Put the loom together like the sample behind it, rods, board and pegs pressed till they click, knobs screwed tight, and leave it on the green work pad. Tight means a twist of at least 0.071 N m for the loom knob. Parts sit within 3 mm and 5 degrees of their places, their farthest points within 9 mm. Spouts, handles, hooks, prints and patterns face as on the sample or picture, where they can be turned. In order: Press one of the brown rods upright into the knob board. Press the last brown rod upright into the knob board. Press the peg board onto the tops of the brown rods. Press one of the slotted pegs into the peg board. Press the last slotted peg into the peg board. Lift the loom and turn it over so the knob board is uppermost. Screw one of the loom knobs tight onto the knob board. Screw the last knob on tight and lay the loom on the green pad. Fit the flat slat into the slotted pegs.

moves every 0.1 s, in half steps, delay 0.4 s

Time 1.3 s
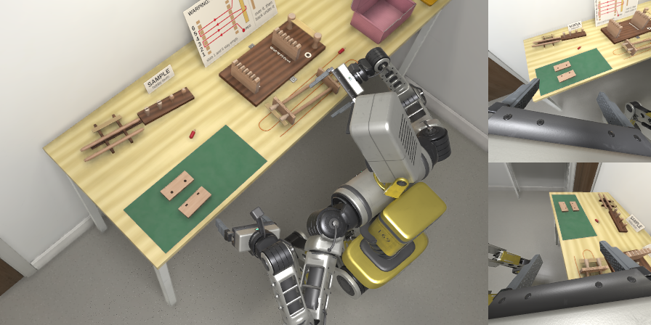C563 R582835478426555462440470574110e669861500 L514813367463564567593526527110e559836296

hold
R500496500 L500496500
R500486500e500486500 L500486500e500486500
R500474500e502472499 L500474500e502472499
R500460500e500460500 L500460500e500460500
R500452500e497454503 L500450500e496452500
R500450500e495454504 L500450500e494452500
R500456500e498458501 L500456500e498458501
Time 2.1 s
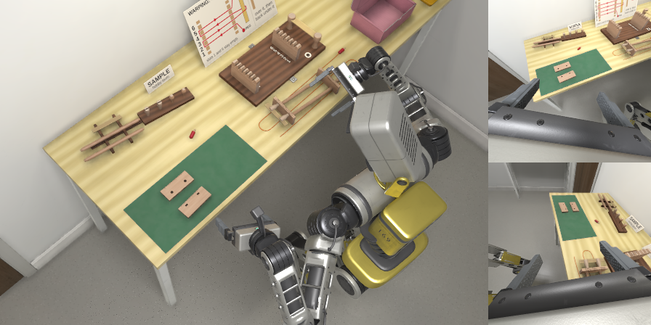C563 R582833478426555461440470574110e669859500 L514811367463564567593526527110e559835296

R500458500e500458500 L500460500e500460500
R500460500e502460499 L500460500e500460500
R500460500e500460500 L500460500e500460500
R500460500e500460500 L500458500e500460500
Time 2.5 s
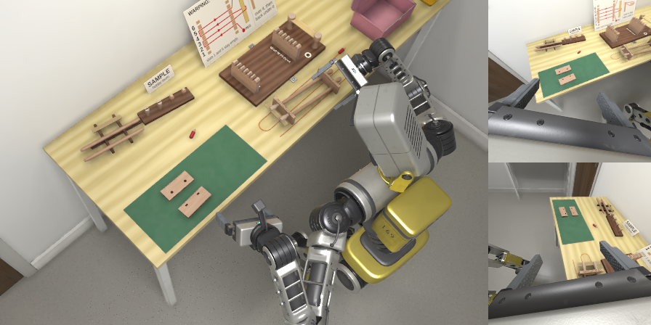C563 R582823478426555462440470574110e668850501 L514801367463564567593526527110e558826296

R500460500e500460500 L500460500e500460500
R500462500e502462499 L500462500e500462500
R500462500e500462500 L500462500e502462499
R500462500e500462500 L500464500e502462499
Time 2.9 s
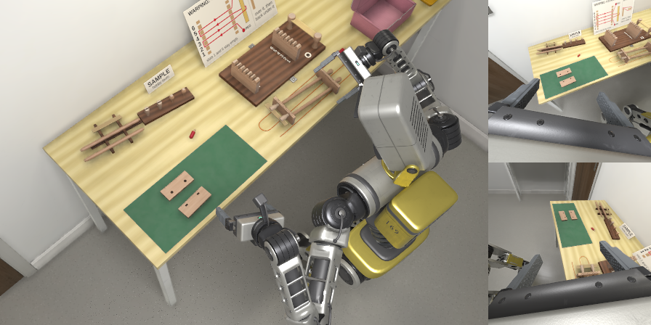C563 R582814478426555462440470574110e668841501 L514792367463564567593526527110e558817296

R500462500e500462500 L500464500e500464500
R500466500e503464497 L500466500e503466501
R500476500e506472493 L500474500e508472499
Re507486495
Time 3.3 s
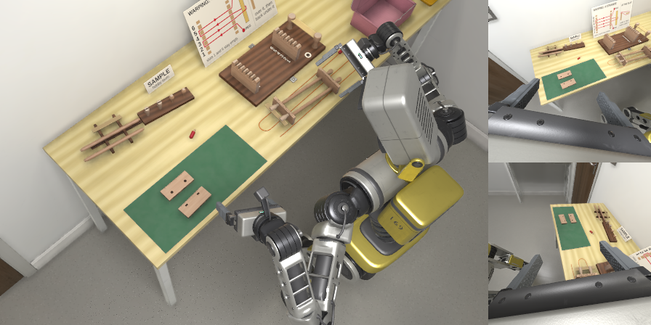C563 R582806478426555462440470574110e668833501 L514784367463564567593526527110e558808296

hold
R500500500
hold
hold
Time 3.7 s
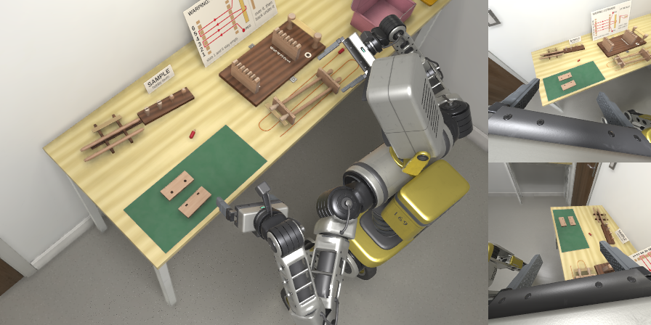C563 R582799478426555462440470574110e669825500 L514777367463564567593526527110e559801296

hold
B500500505
B500500515
B500500528
B500500539
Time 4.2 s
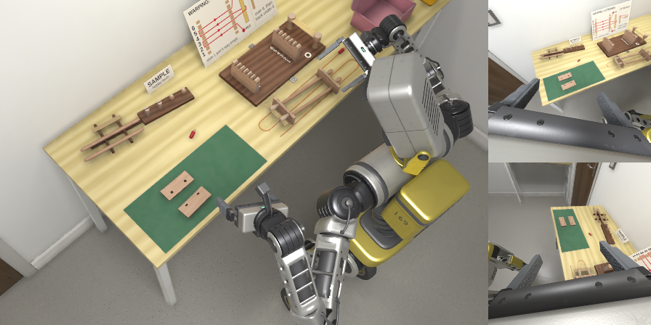C563 R582799478426555462440470574110e669825500 L514778367463564567593526527110e559801296

R497500499 L499500498 B500500549
B500500558
L501500497 B500500566
B500500572
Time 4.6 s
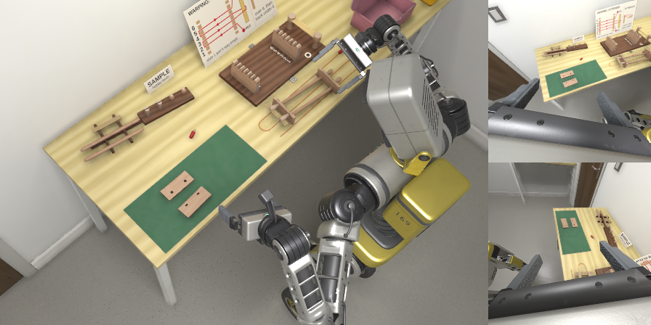C563 R577799475428555457436470570110e665825502 L516778361459564565591526532110e564801293

B500500576
B500500578
B500500579
B500500577
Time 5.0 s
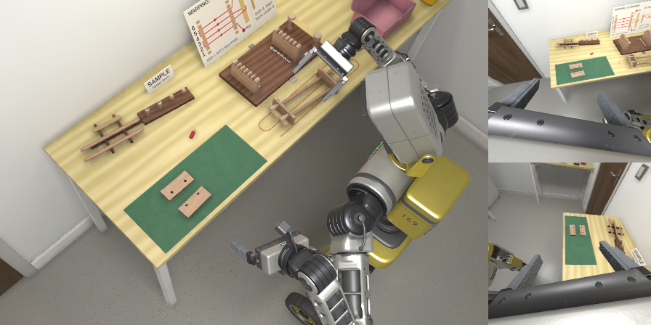C563 R563800465437555445424470558110e645825506 L523778341448564556584526548110e581801284

B500500573
B500500568
B500500562
B500500553
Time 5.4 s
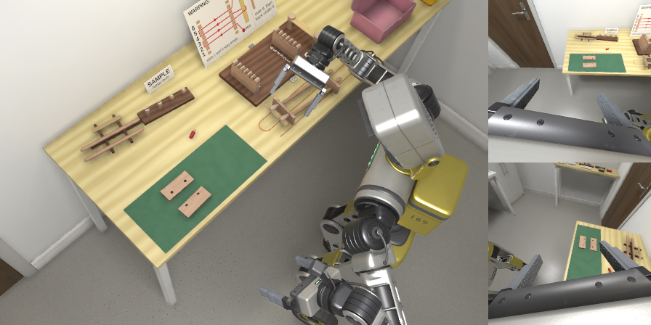C563 R547800448451555432413470538110e618825507 L538778318436564543570526566110e607801276

B500500543
B500500532
L498500501 B500500521
R501500502 B501500509
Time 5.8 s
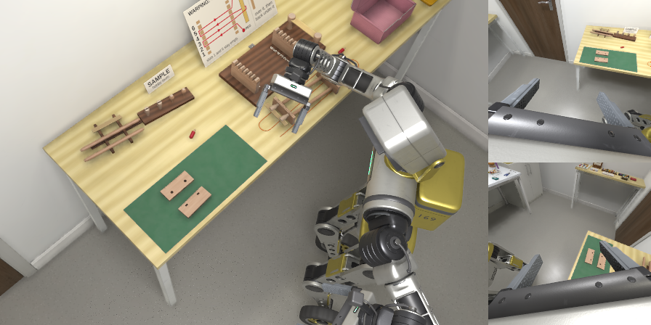C563 R538799431466555424407470520110e595825503 L554778301429564529556526579110e631801274

L497500503 B508500502
B522500499
B538500500
B549500500
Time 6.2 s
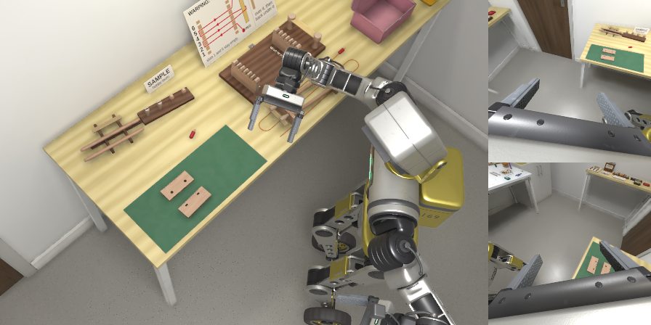C563 R535799423472555421405470512110e584825499 L562778295427564523549526583110e643801275

L496500500 B554500501
B552500501
B543500500
B528500500
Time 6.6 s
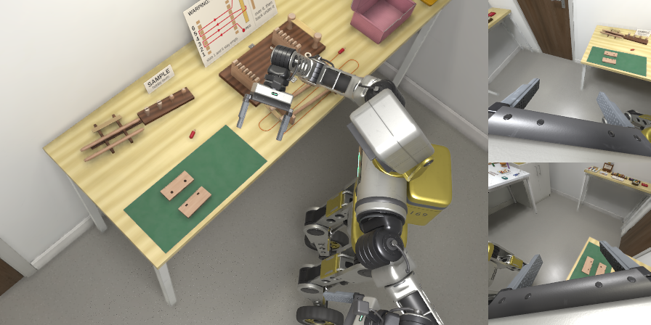C563 R524799425472555421406470512110e575825500 L551778297427564523549526583110e635801276

B512500500
hold
hold
B501500500
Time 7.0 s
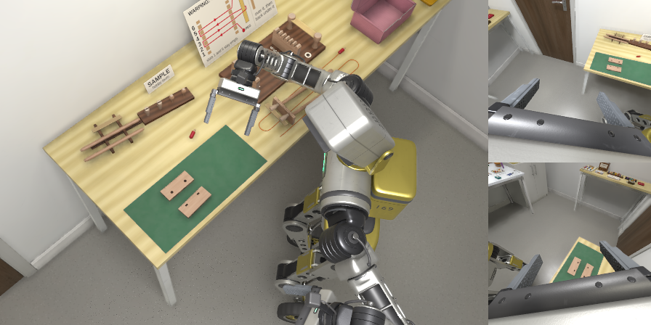C563 R503800428473555421405470512110e554825504 L530778301427565523549525583110e614801280

B504500500
B505500500
B505500500
B506500500
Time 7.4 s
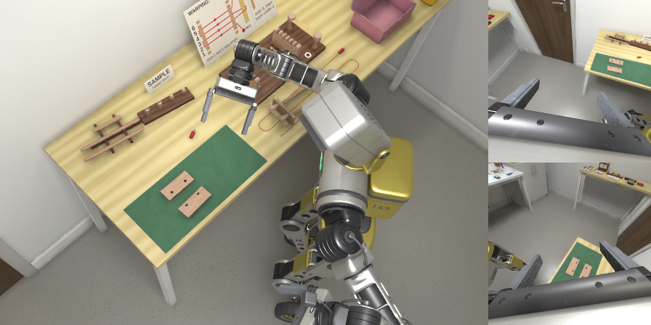C563 R502799428472555421405470512110e551825504 L530777301427564523549526583110e611800280

B507500500
B508500500
B509500500
B509500500
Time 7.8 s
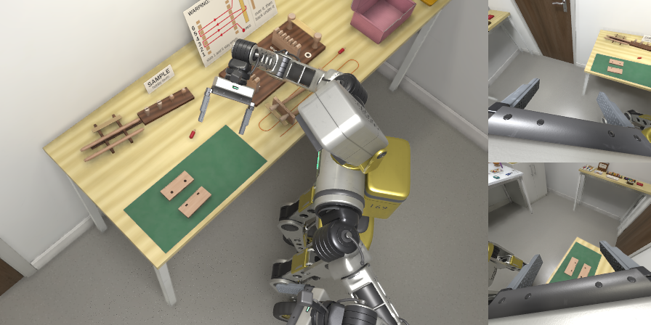C563 R500799429472555421405470512110e549825504 L527777301427564523549526583110e609801281

B509500500
B509500500
B510500500
B511500500
